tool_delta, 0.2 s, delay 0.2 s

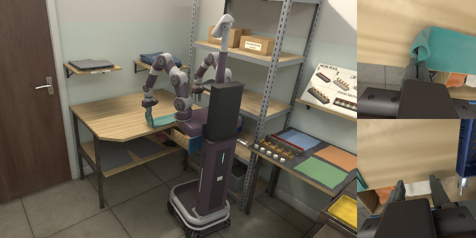R 214 827 2126, 4 100 -4, 78 0 62, 51. L -178 842 1818, 5 100 5, 78 -7 62, 7. Base. Camera 1744, 3 43 90, 100 -6 0

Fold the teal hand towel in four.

R500500500 L499558462508499500497 B500500500
